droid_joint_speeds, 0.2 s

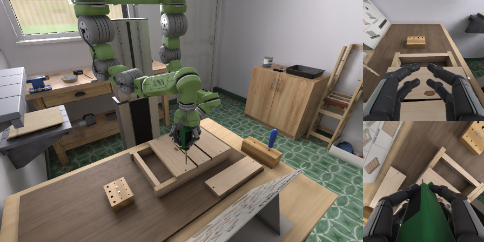R joints -18 5 64 39 55 -141 -145, 537 -47 242, -3 0 -100, -79 -61 2, 18, tips 21 -16 144, 18 18 146, -18 16 145, -18 -17 145. L joints -2 -19 37 78 94 -116 43, 409 -19 171, -5 -82 -58, -100 6 0, 14, tips 18 15 147, 18 -14 147, -18 -14 146, -18 15 147. Torso joints 842. Base. Camera 1025 -400 700, -71 48 -52, 57 82 -1

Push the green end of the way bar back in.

[0.10, -0.01, 0.23, -0.23, -0.05, 0.11, 0.93, 0.97, 0.000, 0.000, 0.000, 0.000, 0.000, 0.000, 0.000, 0.000, 0.000, 0.000, 0.000, 0.000, 0.00, 0.01, 0.00, -0.01, 0.00, 0.00, 0.00, 0.97, 0.000, -0.027, -0.001, 0.000, 0.019, 0.000, 0.000, 0.019, 0.000, 0.000, -0.019, 0.000, 0.000, 0.000, 0.000, 0.00]
